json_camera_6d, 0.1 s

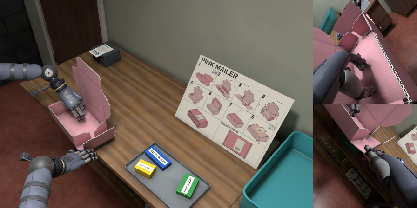R -306 259 1117, 4 70 71, 44 -65 62, 28, tips 56 104 74, 25 141 100, 5 154 102, -18 144 98, -40 123 85. L -359 50 1362, 17 64 75, -69 -47 56, 46, tips 15 -16 125, 24 -77 125, 6 -77 125, -10 -40 66, -22 -39 60. Base. Camera 1750, 0 -74 -67
{"right": {"position": [-0.306, 0.259, 1.117], "rotation": [-0.896, -0.290, 0.336, 0.442, -0.648, 0.620], "gripper": 0.028, "thumb": [0.056, 0.104, 0.074], "index": [0.025, 0.141, 0.100], "middle": [0.005, 0.154, 0.102], "ring": [-0.018, 0.144, 0.098], "little": [-0.040, 0.123, 0.085]}, "left": {"position": [-0.359, 0.050, 1.362], "rotation": [-0.705, 0.612, -0.358, -0.687, -0.466, 0.558], "gripper": 0.046, "thumb": [0.015, -0.016, 0.125], "index": [0.024, -0.077, 0.125], "middle": [0.006, -0.077, 0.125], "ring": [-0.010, -0.040, 0.066], "little": [-0.022, -0.039, 0.060]}, "base": [0.000, 0.000, 0.000]}

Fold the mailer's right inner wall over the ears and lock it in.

{"right": {"position": [-0.300, 0.238, 1.104], "rotation": [-0.955, -0.194, 0.226, 0.297, -0.659, 0.691], "gripper": 0.029, "thumb": [0.056, 0.104, 0.074], "index": [0.027, 0.144, 0.096], "middle": [0.005, 0.153, 0.102], "ring": [-0.018, 0.145, 0.098], "little": [-0.040, 0.123, 0.085]}, "left": {"position": [-0.361, 0.057, 1.370], "rotation": [-0.708, 0.608, -0.359, -0.686, -0.474, 0.551], "gripper": 0.051, "thumb": [0.016, -0.014, 0.125], "index": [0.025, -0.083, 0.126], "middle": [0.006, -0.077, 0.125], "ring": [-0.010, -0.040, 0.066], "little": [-0.021, -0.038, 0.059]}, "base": [0.000, 0.000, 0.000]}
